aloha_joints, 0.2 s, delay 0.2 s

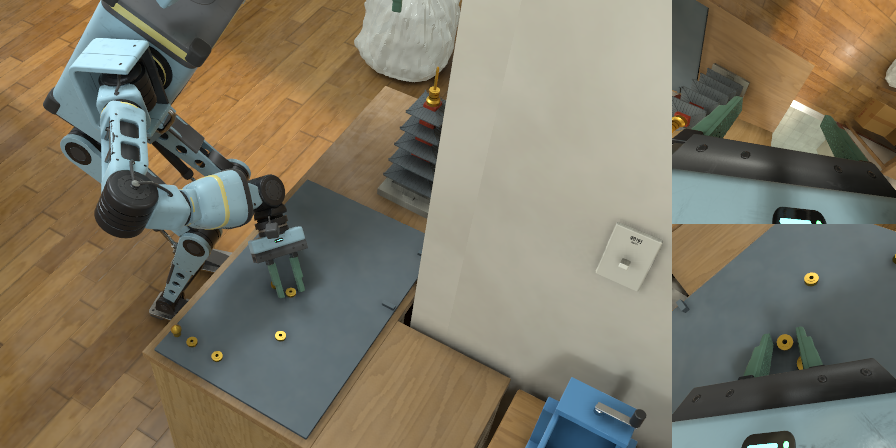R joints 133 68 -125 123 -147 86 119, 502 -455 783, 47 -57 -68, -77 -64 0, 34. L joints 151 22 -84 64 108 -115 48, 566 162 1130, 0 0 -100, 0 100 0, 110. Torso joints 314. Base. Camera 854 -1401 2143, -17 64 -75, 96 29 2
[2.636, 0.377, -1.474, 1.119, 1.885, -2.006, 0.834, 1.00, 2.314, 1.192, -2.187, 2.150, -2.568, 1.493, 2.069, 0.31, 0.314, 0.000, 0.000, 0.000]

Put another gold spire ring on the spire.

[2.636, 0.375, -1.475, 1.117, 1.885, -2.006, 0.833, 1.00, 2.311, 1.190, -2.186, 2.145, -2.563, 1.488, 2.068, 0.11, 0.314, 0.000, 0.000, 0.000]
